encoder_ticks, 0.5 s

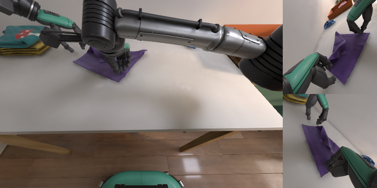R joints 113 13 -82 103 54 -93 79, 543 91 834, 5 -1 -100, 99 12 4, 0, tips 13 44 123, 23 49 125, 3 51 126, -13 51 121, -28 53 109. L joints -50 124 75 74 127 -64 -46, 663 277 857, 2 -4 -100, -54 84 -4, 30, tips 15 -24 124, 21 -69 125, 4 -70 126, -13 -69 122, -27 -72 109. Torso joints 80. Base. Head 0 32. Camera 246 0 1086, 59 0 -81, 0 -100 0
3329,2200,1114,3225,2657,995,2950,0,13,44,123,23,49,125,3,51,126,-13,51,121,-28,53,109,1482,3458,2901,2891,3494,1319,1522,30,15,-24,124,21,-69,125,4,-70,126,-13,-69,122,-27,-72,109,80,0,0,2048,2047,2412

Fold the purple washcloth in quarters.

3330,2199,1115,3224,2657,995,2950,0,13,44,122,23,51,126,3,50,126,-13,51,121,-28,53,109,1461,3466,2909,2870,3519,1293,1455,30,15,-24,124,21,-69,125,4,-70,125,-13,-69,122,-27,-72,109,80,0,0,2048,2048,2412
